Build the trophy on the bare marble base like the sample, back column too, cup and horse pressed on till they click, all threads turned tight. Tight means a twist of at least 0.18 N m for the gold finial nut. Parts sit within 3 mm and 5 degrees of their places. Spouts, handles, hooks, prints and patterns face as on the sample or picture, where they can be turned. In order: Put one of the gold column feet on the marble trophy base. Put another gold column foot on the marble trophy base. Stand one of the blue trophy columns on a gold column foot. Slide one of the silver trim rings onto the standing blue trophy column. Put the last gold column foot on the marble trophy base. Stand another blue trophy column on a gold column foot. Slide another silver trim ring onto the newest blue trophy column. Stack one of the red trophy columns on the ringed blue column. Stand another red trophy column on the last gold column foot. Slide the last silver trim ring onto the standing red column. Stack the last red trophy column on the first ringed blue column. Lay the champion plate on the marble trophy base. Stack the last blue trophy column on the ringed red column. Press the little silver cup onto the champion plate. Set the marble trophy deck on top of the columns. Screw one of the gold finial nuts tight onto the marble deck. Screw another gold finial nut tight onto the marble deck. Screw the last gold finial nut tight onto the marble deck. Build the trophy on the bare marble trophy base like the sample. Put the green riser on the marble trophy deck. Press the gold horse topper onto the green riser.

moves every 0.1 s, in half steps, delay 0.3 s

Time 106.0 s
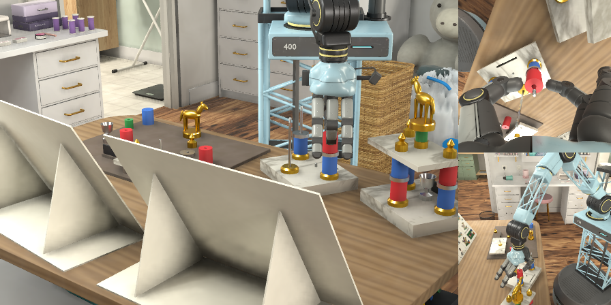C520 R557638645500600500491500400041t500466657i530620661m500531660r470621660e538493732

R490416506
R471444515500498500500
R452478524502496499500
R430512538502494499500
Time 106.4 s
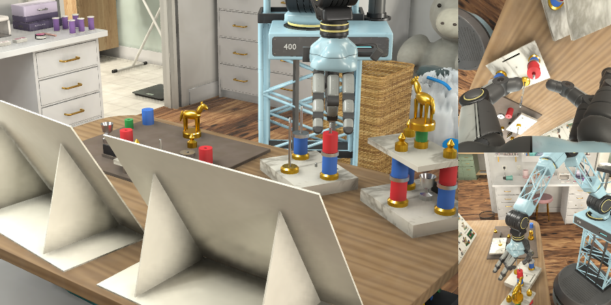C520 R557623645499600500491500400041t500467658i530624657m500531660r470624657e539487739

R414534544502494499500
R408546549500494500500
R408548549500494500500
R408546549501494502500
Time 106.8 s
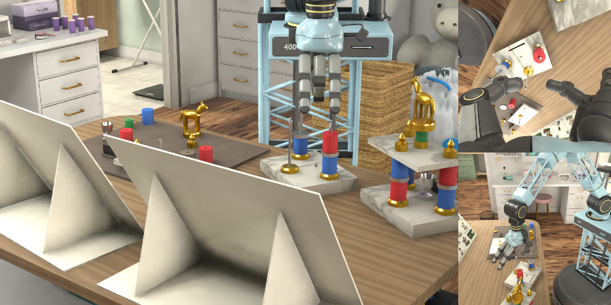C520 R547617650500600500493500400041t500467658i530624657m500531660r470624657e535482746

R405546549501494502500
R406546548500494500500e447510515
R408546549500494500500e442512516
R408546549500494500500
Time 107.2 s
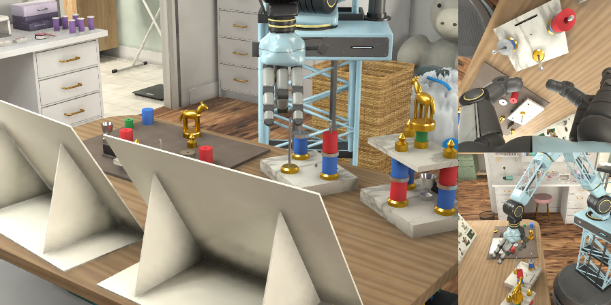C520 R528626660500600500498500400041t500467658i530624657m500531660r470624657e526482750

R408546549500494500500
R408546549501494502500
R410544550501494502500
R425544539500494500500
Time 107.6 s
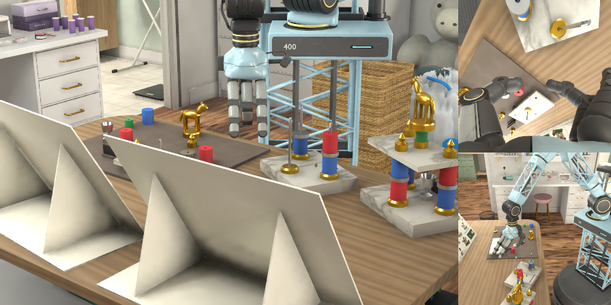C520 R511635668500600500502500400041t500467658i530624657m500531660r470624657e514485752

R443544529500496500500
R469536516
R490528506
R498514501
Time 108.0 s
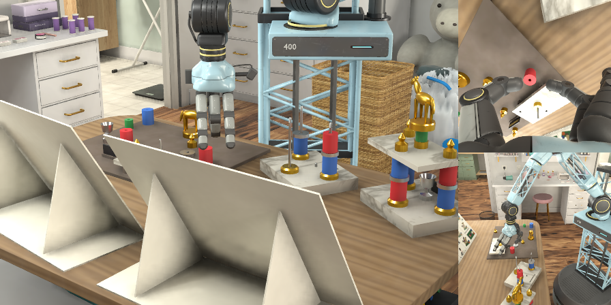C520 R490645679501600500507500400041t500467658i530624657m500531660r470624657e504489755

hold
hold
hold
hold
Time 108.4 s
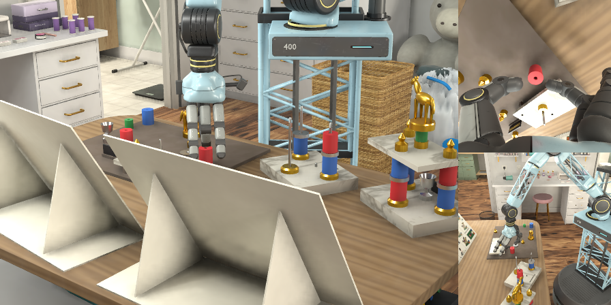C520 R486651681501600500508500400041t500467658i530624657m500531660r470624657e500492753

R500508497
R502518496
R500526497
R499528498t500502500m500499500
R500524500t500506500m500495500
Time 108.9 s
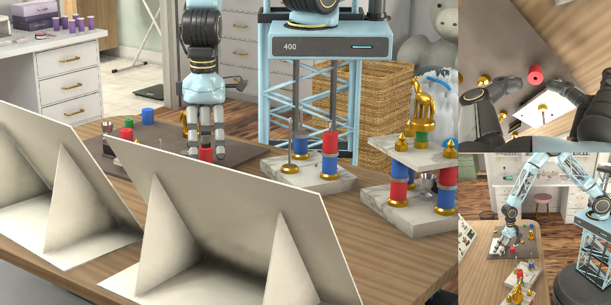C520 R486652681500600500508500400041t500467658i530624657m500531660r470624657e501492753

R502518499
R500510500m500495500
Rt500503500m500495500
Rm500495500
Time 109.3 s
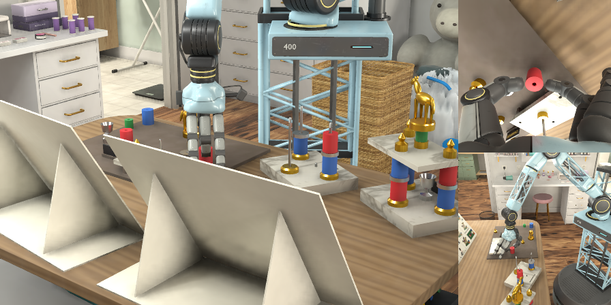C520 R486657680501600501508500400038t500468658i530624657m500530660r470624657e499496750

Rt500499499m500498499
Rt500502498i500496503m500494497r500496503
R501498502t500506496i500494505m500489494r500494505
R501490502t500508496i500492506m500488494r500492506
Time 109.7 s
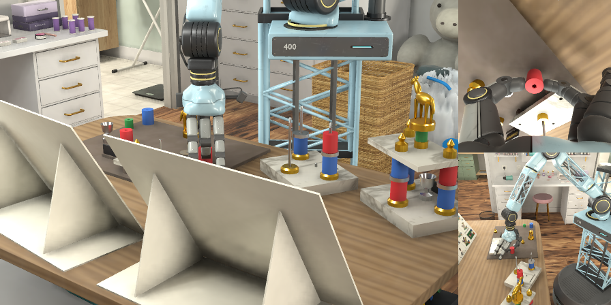C520 R486659680500600500508500400029t500472658i530624657m500524660r470624657e499496749

R500480500t500509497i500492506m500487495r500492506
R500468500i500492506r500492506
R500460500i500492505r500492505
R502462499i500492505r500492505
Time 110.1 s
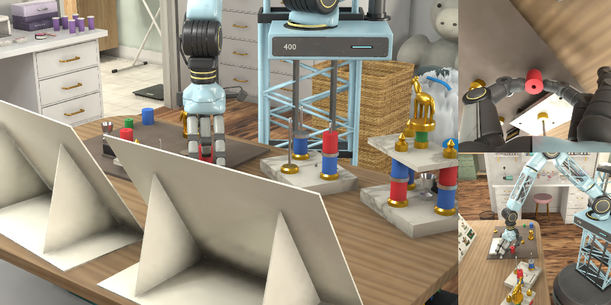C520 R486657680500600500508500400027t500473656i530617662m500523658r470617662e499496750

R500472500i500492505r500492505
R500488500
Ri500494504r500493504
Ri500493504r500493504
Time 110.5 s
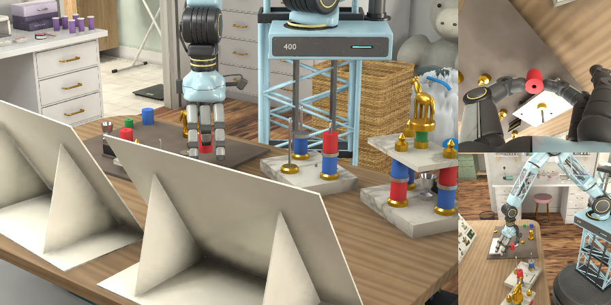C520 R486651680500600500508500400026t500473657i530609668m500523659r470609668e501492753

Ri500493504r500493504
R500496500i500493503r500494503
R502488499e498496510
R506476498500498500500
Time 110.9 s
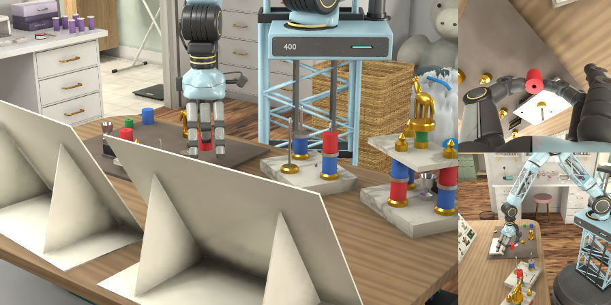C520 R486649680500600500508500400026t500473657i530600674m500523659r470600674e502491754

R522458489
R543446476500496500500
R565444464500492500500
R576448460500492500500
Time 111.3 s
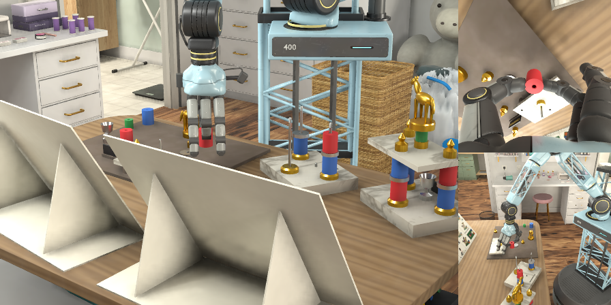C520 R487646680500600500508500400026t500473657i530594676m500523659r470595676e502490756

R584448456500492500500
R587448453499492498500
R586450456499490498500
R585450454500490500500
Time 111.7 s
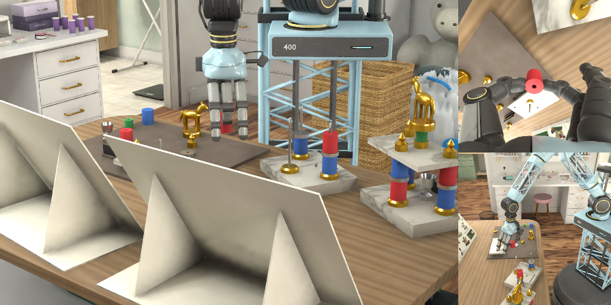C520 R500635673500600500513500401026t500473657i530594676m500523659r470595676e509485756

R585450454500492500500e532490491
R584452456500492500500
R570460462499492498500
R560472468499494498500
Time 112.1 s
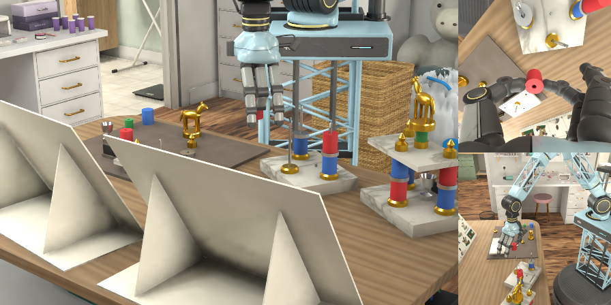C520 R519624664500600500520500402026t500473657i530594676m500523659r470595676e518482755

R541490477500496500500
R526506485
R512516492
R504520499499498498500
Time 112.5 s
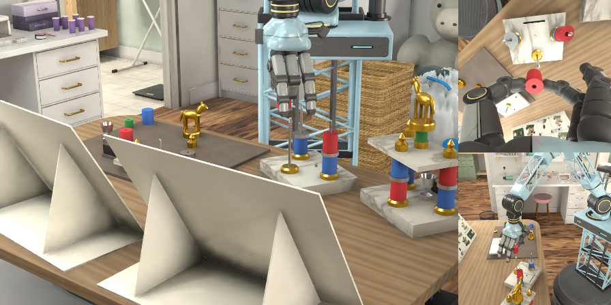C520 R533617656500600499524499403026t500473657i530594676m500523659r470595676e524481753

R498514501
hold
hold
hold
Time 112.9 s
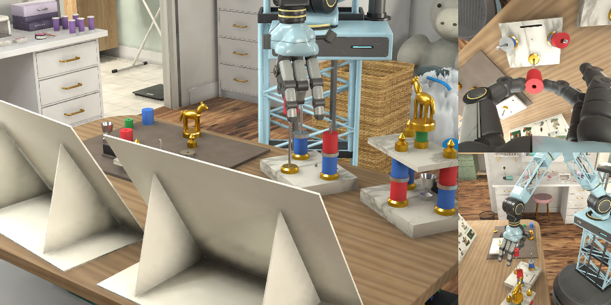C520 R535620655500600499526499403026t500473657i530594676m500523659r470595676e525482750

hold
R500508500500502500500
R500514500
R500518500
R498514501
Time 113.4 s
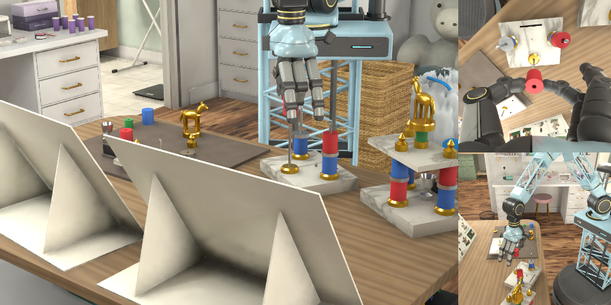C520 R535620655501600499526499403026t500473657i530594676m500523659r470595676e525482750

R498510501
R500504500
hold
hold
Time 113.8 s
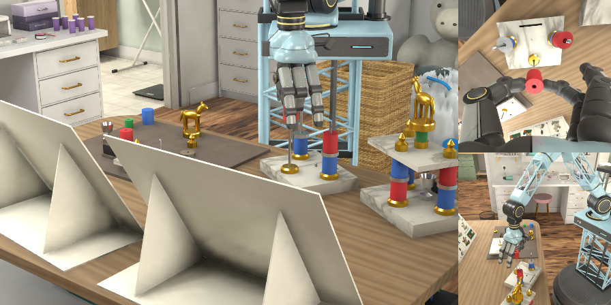C520 R535623655500600499525499403026t500473657i530594676m500523659r470595676e525484748

R500510500
R500526500
R500552500
R500572500
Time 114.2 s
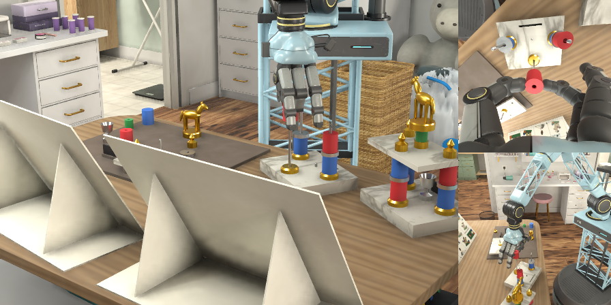C520 R535624655500600499525499403026t500473657i530594676m500523659r470595676e525484748

R500586500
R500586500
R500572500e491536465
R498552501t500506498m500489495e492528475
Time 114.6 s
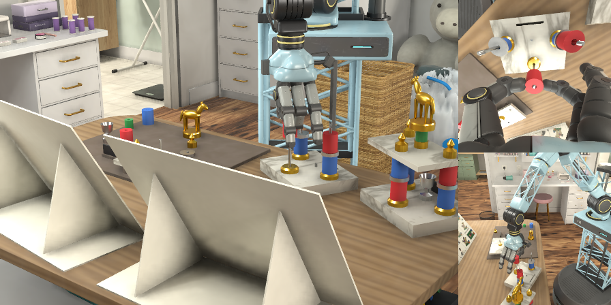C520 R535633655501600499525499403026t500473657i530594676m500523659r470595676e524488743

R498534501t500502500m500496499e497518484
R500520500t500499500m500500501e499510490
Rm500501500e499504496
Rt500499499
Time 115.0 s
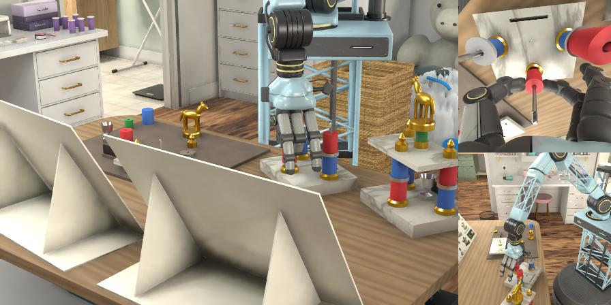C520 R535649655501600499525499403026t500473657i530594676m500523659r470595676e522495736

Rm500501499
Rt500497500i500502499m500503500r500502499
R500498500t500494501i500511495m500507500r500511494
Rt500494501i500516491r500520489
Rt500497501i500520488m500504500r500520488
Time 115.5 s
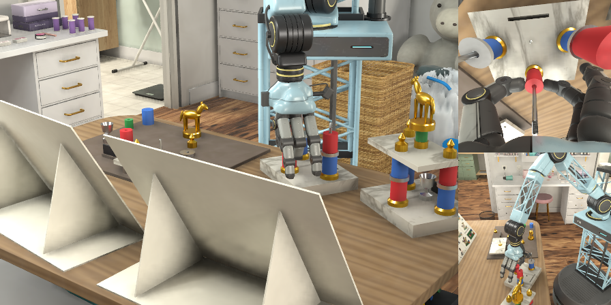C520 R535651655501600499525499403030t500471657i530594676m500525660r470595676e522497734

Ri500518488m500501500r500516489
R500498500i500514490r500510492
R501488502t500501500r500507494
R501472502i500504497
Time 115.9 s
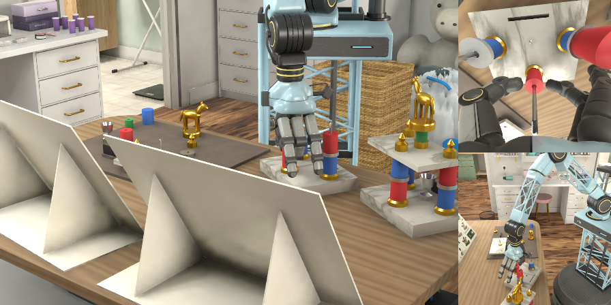C520 R535651655501600499525499403042t500466658i530610668m500531660r470613666e522497735

R500446500i500502498
R500424500r500501499
R500412500
R498414501t500498500m500501500
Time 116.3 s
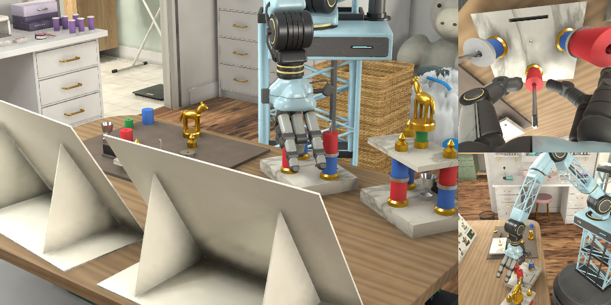C520 R535648655501600499525499403041t500467658i530624658m500531660r470623658e522495736

R495430504t500496500m500503500
R490450506501498502500
R479472516503494500500
R464484526502488499500
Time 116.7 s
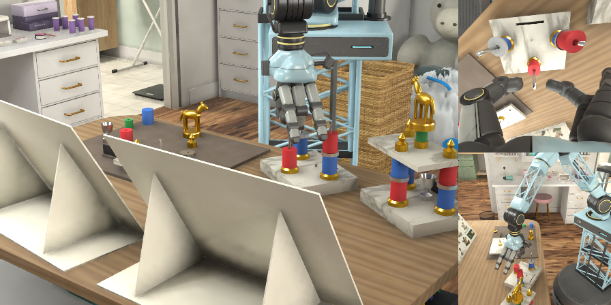C520 R535632655500600498525498403041t500467658i530624657m500531660r470624657e524487744

R441486542502484499500e463486540
R424484553500478500500e460482551
R415492561500476500500e457484554
R412502564500474500500
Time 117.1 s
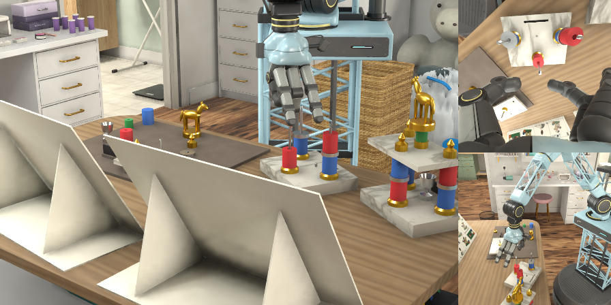C520 R531624658500600499529499404047t500464658i530624657m500534660r470624657e523483750

R414520562503476500500
R415536561503476500500
R420550557501478502500
R421552556501478502500
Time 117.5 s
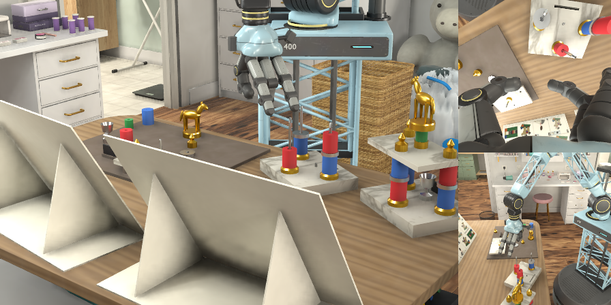C520 R514622670501600499545499411048t500463658i530624657m500534660r470624657e514480761

R423552557501478502500
R421554556500478500500
R421554556500478500500
R426552555501478502500e443528523
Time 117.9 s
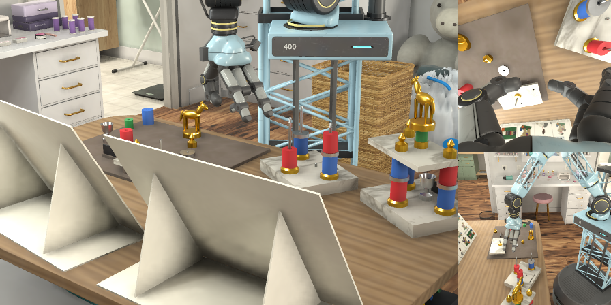C520 R497631681500600500559499420048t500463658i530624657m500534660r470624657e504482766

R439550546501482502500
R455546534501488502500
R475538517
R491528505498498501500
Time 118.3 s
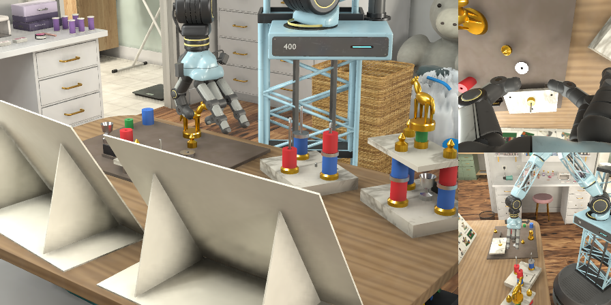C520 R481642693501600500572500430048t500463658i530624657m500534660r470624657e493487770

R500514500
R501504502
hold
hold
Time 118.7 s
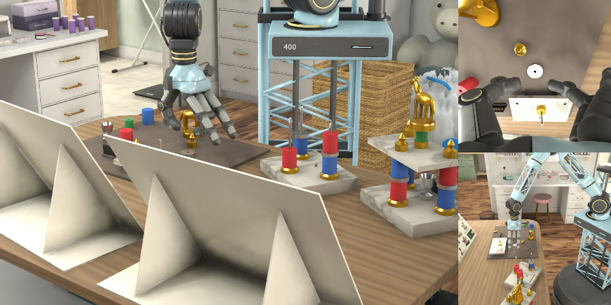C520 R474651697500600500576500435048t500463658i530624657m500534660r470624657e487492770

hold
R500508497
R500520494
R499538496502498499500
R499548498
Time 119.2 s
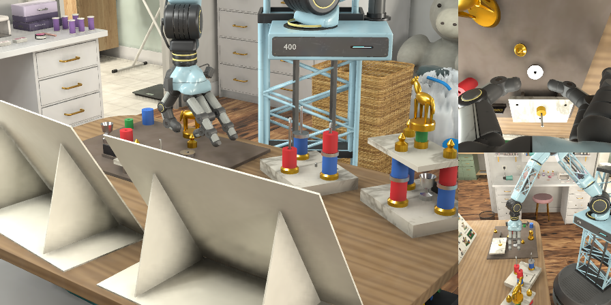C520 R474651697500600500576500435048t500463658i530624657m500534660r470624657e487492770

R500548500500500500500
R502538499t500501500m500498500
R502528499t500504500m500495500
R498520501
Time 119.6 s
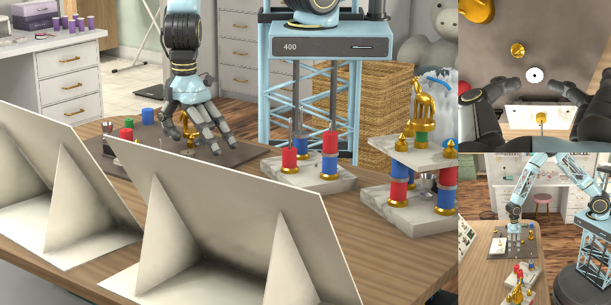C520 R474658697501600501576500435048t500463658i530624657m500534660r470624657e484496766

Rm500495500
Rt500504500m500495500
R500502500t500506500
Rm500496500
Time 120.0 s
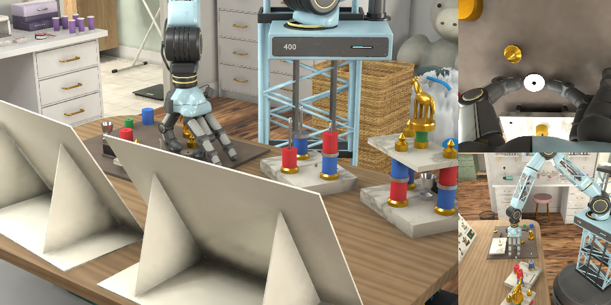C520 R474665696501600500576500435042t500466658i530624657m500531659r470624657e483500762

Rm500496500
Rt500501499m500497499
R502494499t500505498i500495504m500490496r500496504
R502482499t500509496i500493506m500484493r500493506
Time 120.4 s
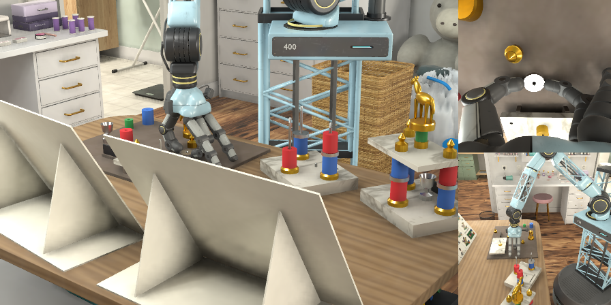C520 R474665697500600500576500435034t500470658i530624657m500527660r470624657e483500762

R500466500t500511495i500492506m500483492r500493506
R501458502t500513495i500492506m500483493r500492506
R501464502i500492506r500492506
R500474500t500514494i500492505m500483493r500492506
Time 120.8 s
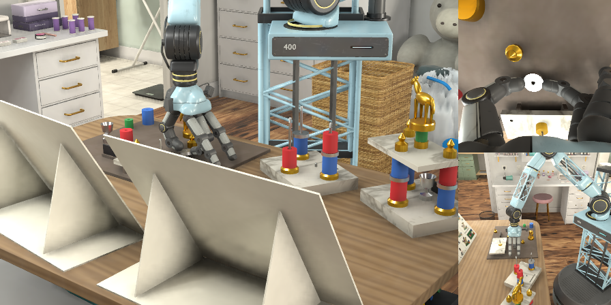C520 R474662696500600500576500435030t500470658i530619661m500523658r470620661e484499763

R500486500i500492505r500492505
R500496500t500513493i500492505r500492505
Ri500492505r500492505
Ri500492504r500492504
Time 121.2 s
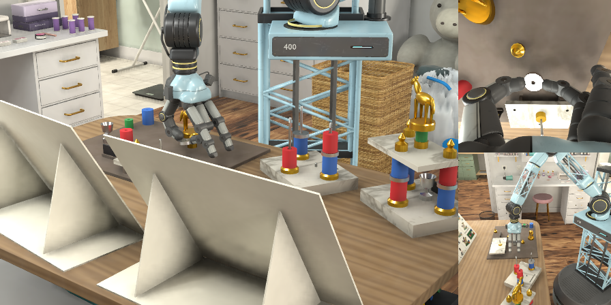C520 R474656696500600500576500435029t500471659i530609668m500523659r470611668e486495767

R500498500i500491504
R502488499
R505476496500498500500i500496502r500495502
R518456487500490500500
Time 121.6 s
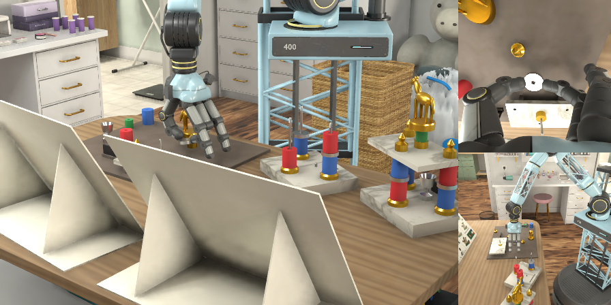C520 R474656696500600500576500435029t500471659i530600674m500524659r470600674e486494767

R534442475501482502500
R553436464504474502500
R568438453504468502500e530480495
R574440448504464502500
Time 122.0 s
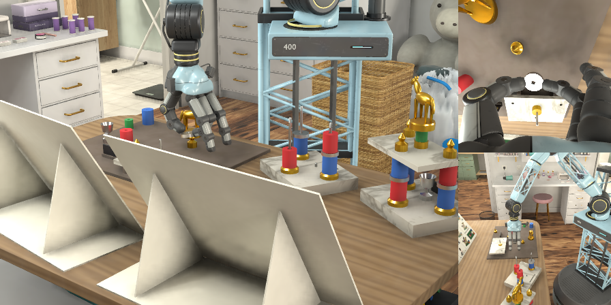C520 R477649695500600500579500439029t500471659i530595676m500524659r470595676e487492769

R573440447501464502500
R573440447501464502500
R573442449503464503500
R573444449503464503500
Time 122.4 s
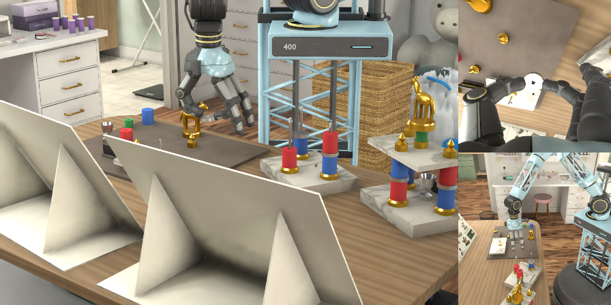C520 R488638687498600502590502456029t500471659i530594676m500524659r470595676e494487768

R576446447503464503500
R576454450503464503500
R574464448501464502500e516506473
R573478449501464502500e511514467
